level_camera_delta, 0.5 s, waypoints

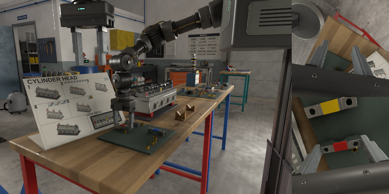R -107 314 850, 0 100 0, 86 0 -52, 80. L -130 8 453, 0 100 -1, -97 0 23, 48. Base. Camera 343, 0 21 98, 100 0 0

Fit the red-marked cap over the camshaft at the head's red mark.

R518413551500500500490 L500500500
